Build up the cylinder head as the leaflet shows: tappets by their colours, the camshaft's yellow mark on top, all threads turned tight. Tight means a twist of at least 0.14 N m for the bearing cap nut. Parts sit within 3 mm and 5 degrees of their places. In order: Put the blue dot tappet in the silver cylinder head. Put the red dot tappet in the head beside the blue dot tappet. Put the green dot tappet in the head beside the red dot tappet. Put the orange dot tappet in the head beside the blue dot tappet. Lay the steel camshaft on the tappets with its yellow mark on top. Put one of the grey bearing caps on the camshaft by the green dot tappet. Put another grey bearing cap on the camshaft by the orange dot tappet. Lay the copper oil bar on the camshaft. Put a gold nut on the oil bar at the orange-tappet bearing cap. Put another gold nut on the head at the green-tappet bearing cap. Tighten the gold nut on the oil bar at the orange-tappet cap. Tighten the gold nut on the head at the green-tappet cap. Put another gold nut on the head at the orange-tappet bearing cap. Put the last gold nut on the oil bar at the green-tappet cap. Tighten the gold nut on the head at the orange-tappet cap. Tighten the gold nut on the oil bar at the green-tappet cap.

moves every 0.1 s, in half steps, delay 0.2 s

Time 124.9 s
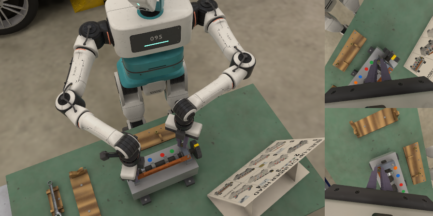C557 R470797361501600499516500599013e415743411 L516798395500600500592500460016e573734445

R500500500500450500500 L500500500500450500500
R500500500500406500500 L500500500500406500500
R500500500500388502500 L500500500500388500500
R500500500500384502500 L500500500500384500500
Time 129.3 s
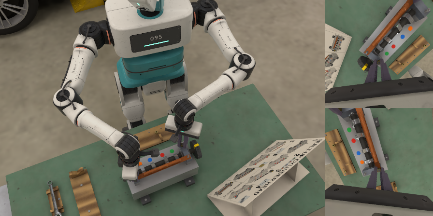C557 R470797361500600500493500400012e414738411 L516798395500600500405500531012e572736445

R500500500500616500500 L500500500500616500500
R500500500500616500500 L500500500500616500500
R500500500500616498500 L500500500500616502500
R500500500500616498500 L500500500500616502500
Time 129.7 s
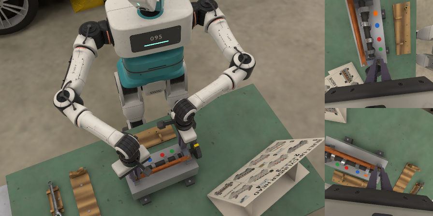C557 R470797361500600500413500450012e414739411 L516798395500600500473500596012e572735445

R500500500500616498500 L500500500500616500500
R500500500500616500500 L500500500500616500500
R500500500500616498500 L500500500500616500500
R500500500500616498500 L500500500500618500500
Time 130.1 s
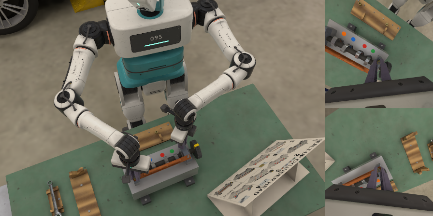C557 R470797361500600500406501534012e414740411 L516798395500600500556500583012e573735445

R500500500500610500500 L500500500500610500500
R500500500500572500500 L500500500500570500500
R500500500500528500500 L500500502500528500500
hold
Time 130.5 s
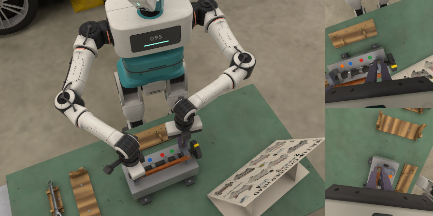C557 R470797361500600500461501592014e414741411 L516798395500600500599500514013e573734445

hold
R500500500500500500510
R500500500500500500506
hold
hold
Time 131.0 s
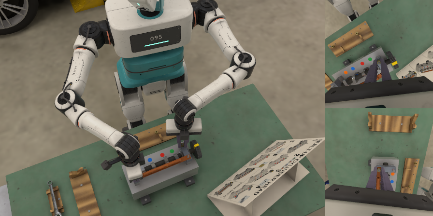C557 R470797361500600500473500596014e415741411 L516798395500600500600500502013e573734445

hold
R500492500
R498484502500498500500
R497472508500488500500
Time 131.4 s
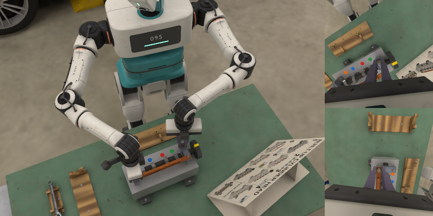C557 R470797361500600500473500596020e415741411 L516798395500600500600500502013e573734445

R493464519500474500500
R486466533500450500500
R481476546500430500503
R476488556500416502500e449492514
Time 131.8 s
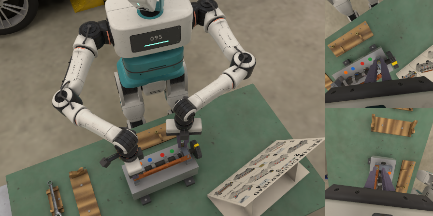C557 R469791364501600499459501591020e413739411 L516798395500600500600500502013e573734445

R475498564500406502500e441488518
R475510564502404502500
R476520560502404502500
R478532556502404500500
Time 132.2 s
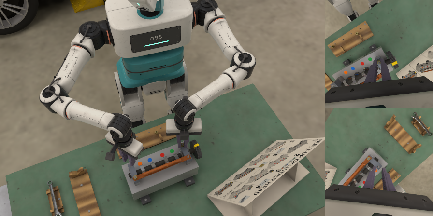C557 R464789376500600498412501548023e402737414 L516798395500600500600500502013e573734445

R480540552502404500500
R480546550502404502500
R482546550500402502500
R480548550500402500500
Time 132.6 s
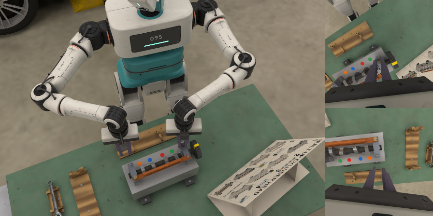C557 R459796388501600499403500477023e392740419 L516798395500600500600500502013e573734445

R480548550502404500500
R482548548500404502500
R482546548500404502500
R480548550500404502500
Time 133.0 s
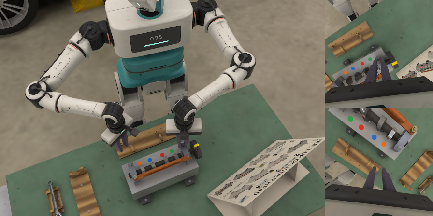C557 R455807399500600499442500418023e384744424 L516798395500600500600500502013e573734445

R482546548500404500500
R483542543502412500500
R485538539502424502500
R488528529500444502500
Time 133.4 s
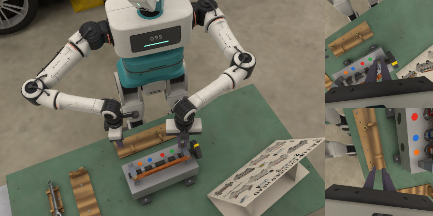C557 R450817409501600499510499401023e378747429 L516798395500600500600500502013e573734445

R493516517500464500500
R497506508
R500502502500496500500
hold
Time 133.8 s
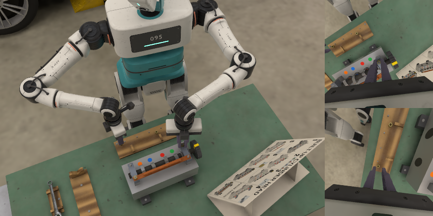C557 R448822414500600499545499410023e375748432 L516798395500600500600500502013e573734445

R500500500
hold
R500510502
R502524504502502500500
R502538504
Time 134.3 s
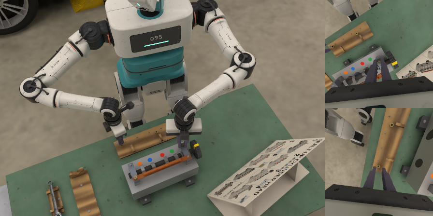C557 R448822415500600499546499411023e375748432 L516798395500600500600500502013e573734445

R500544502
R500536502
R500524500
R500512500
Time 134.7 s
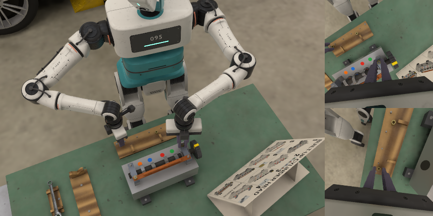C557 R448830415500600500545500411023e376751433 L516798395500600500600500502013e573734445

hold
hold
R500500500500500500477 L500500502500500500510
L500500502500500500507
hold
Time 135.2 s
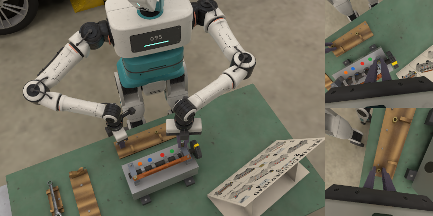C557 R449833415500600500545500411023e376752433 L516798395500600500600500502013e573734445

hold
hold
L500500498
R500498500
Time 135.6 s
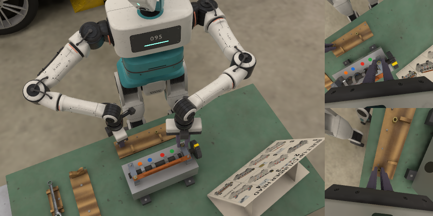C557 R449833415500600500545500411012e376752433 L516798395500600500600500502020e573734445

R500490500 L500492500
R502480496500496500500 L500482502500498500500
R505464488500484500500 L496468504500486500500
R510448475500470502500 L491462511500468500503
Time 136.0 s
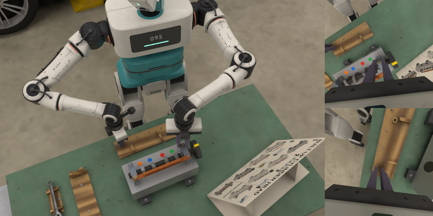C557 R449832415500600500546500411012e376752433 L516797395500600500600500502020e573734445

R517432459502452502500 L481470519500442500500
R522422444502434502500 L476488528500422500500
R527418434500424500500 L474506534500408500500
R529418428500420500500e541460463 L473522536502400500503
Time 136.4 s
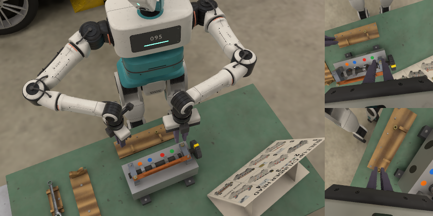C557 R451822410500600501564501423012e379748429 L514791398500600500597500526020e573731445

R530420424500418500500 L472532534502398500500
R530422422500416500500 L472534532500398500500
R530430422498416500500 L472536534500398502500
R530440424498420500500 L472536534500396502500
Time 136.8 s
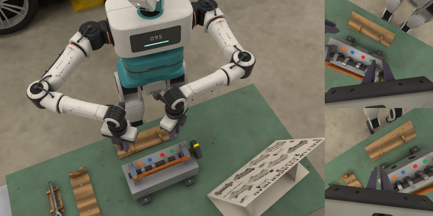C557 R458801392500600501598500480012e387740422 L508796406501600500547499588023e572732444

R527464434498434502500 L472536534500394500500
R520488450498452500500 L470536534500394500500
R510506471498472500500 L472536534500396500500
R503512486498486500500 L474536534500396500500
